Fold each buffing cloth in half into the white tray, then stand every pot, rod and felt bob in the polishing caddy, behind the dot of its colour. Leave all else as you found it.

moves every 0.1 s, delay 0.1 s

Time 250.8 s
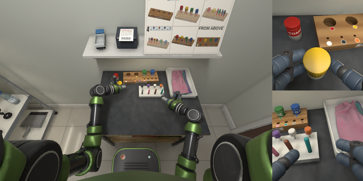C557 R556664348502552585600501497054t500464646i512535646m488535646e546653220 L470675380514564575598500482030t500523645i512475646m488476647e445656259 E500557

L529494530501506500500
L528497530501506500500
L526498529500506500500
L526499530500506500500
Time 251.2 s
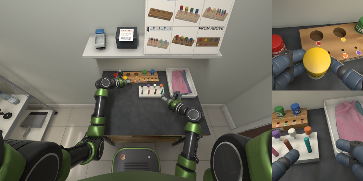C557 R556664348502552585600501497054t500464646i512535646m488535646e546653219 L480673390519564574597500475029t500523645i512475646m488476647e446654270 E500557

L525500530500507500500
L526501530500507500500
L525501530500507500500
L524501529500506500500
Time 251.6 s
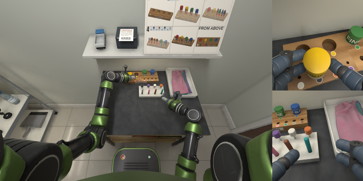C557 R556664348502552585600501497054t500464646i512535646m488535646e546653219 L489673401525564572595500468029t500523645i512475646m488476647e449649283 E500557

L523502527500506499500
L520504523500505499500
L516505519
L512504514501503500500
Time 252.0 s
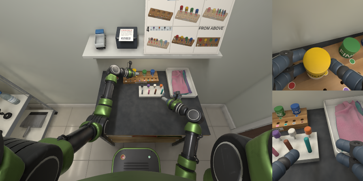C557 R556664348502552585600501497054t500464646i512535646m488535646e546653219 L497675410530564570592500461029t500523645i512475646m488476647e452644293 E500557

L508503509
hold
hold
L500499499
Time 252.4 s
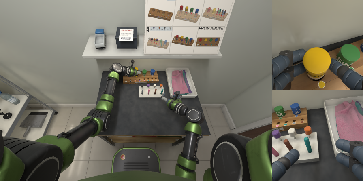C557 R556664348502552585600501497054t500464646i512535646m488535646e546653219 L500676414531564570591500459029t500523645i512475646m488476647e452642296 E500557

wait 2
L501500499499500502500
L501501499499500504500
L501502499499500504500
L501503499t500489497i500512497m500511496
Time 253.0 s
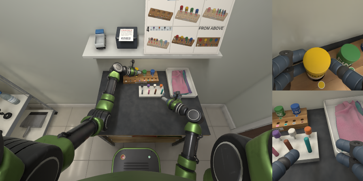C557 R556664348502552585600501497054t500464646i512535646m488535646e546653219 L500676414530565570591502459029t500523645i512475646m488476647e453641297 E500557

L500504499
L500505499
L500507499
L500508499
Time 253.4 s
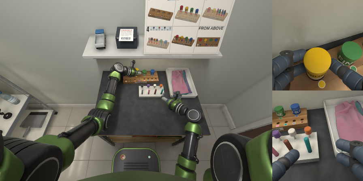C557 R556664348502552585600501497054t500464646i512535646m488535646e546653219 L500678414529566569591503459029t500523645i512476646m488477646e453641297 E500557

L500509499
L499509499
L499507499
L499505499
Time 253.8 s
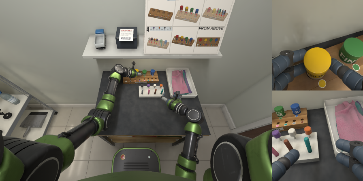C557 R556664348502552585600501497054t500464646i512535646m488535646e546653219 L500681414529566569591503459029t500523645i512476646m488477646e453641297 E500557

L500503499
L500502499
L500501499
hold
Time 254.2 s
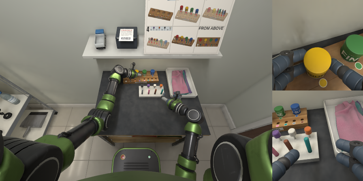C557 R556664348502552585600501497054t500464646i512535646m488535646e546653219 L500683414529566569591503459029t500523645i512476646m488477646e453641297 E500557

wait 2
Lt500494499i500505499m500505499
Lt500501500i500501500m500501500
Lt500501500i500499500m500498500
Lt500502500i500497500m500497500
Lt500503500i500496500m500496500
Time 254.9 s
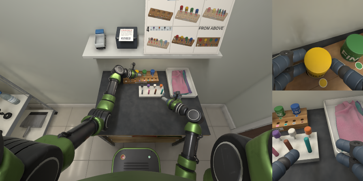C557 R556664348502552585600501497054t500464646i512535646m488535646e546653219 L500683414529566569591503459033t500526646i512475647m488476646e453641297 E500557

Lt500506500i500494500m500494500
Li500496500
hold
hold
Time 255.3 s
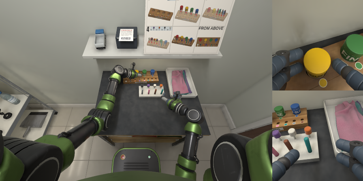C557 R556664348502552585600501497054t500464646i512535646m488535646e546653219 L500683414529566570591503459045t500531646i512469647m488470646e453641297 E500557

Lt500501500
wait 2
L500497497
L499493495
L498488492
L496484489
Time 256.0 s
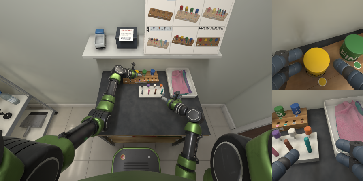C557 R556664348502552585600501497054t500464646i512535646m488535646e546653219 L500682413529566570591503459046t500532646i512469647m488469646e453642296 E500557

L493481486
L489481484500499500500t500504500i500496500m500496500
L483483482500498500500
L477487481500496499500
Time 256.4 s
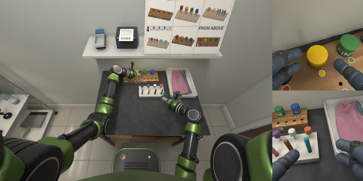C557 R556664348502552585600501497054t500464646i512535646m488535646e546653219 L497676408528566570592503460051t500535646i512467647m488467646e451645291 E500557

L471490482501495498500
L467491483501493497500
L463493485501492497500
L462495487501492498500
